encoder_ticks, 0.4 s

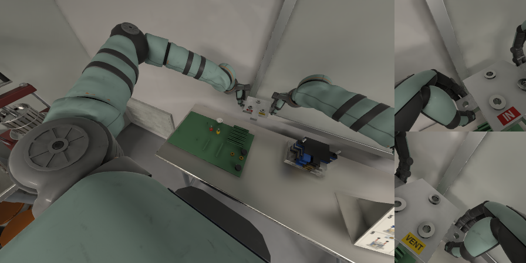R joints 82 33 -77 77 79 -66 81, 588 -27 264, -3 15 -99, 99 16 0, 23, tips 13 21 104, 18 56 105, 3 56 105. L joints 89 56 -99 97 64 -41 114, 568 111 265, 7 -42 -90, -99 -15 -1, 23, tips 12 -21 104, 18 -56 105, 3 -56 105. Torso joints 440. Base. Head 33 54. Camera 57 26 674, 50 33 -80, 54 -84 -1
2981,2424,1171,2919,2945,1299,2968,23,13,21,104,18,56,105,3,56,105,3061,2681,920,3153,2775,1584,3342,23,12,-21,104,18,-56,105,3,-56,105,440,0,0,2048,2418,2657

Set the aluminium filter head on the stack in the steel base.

2969,2455,1176,2938,2947,1313,2953,8,14,41,98,17,43,101,3,50,103,3072,2653,921,3144,2784,1558,3358,8,14,-41,98,17,-42,101,4,-50,103,441,8,-46,2038,2417,2657
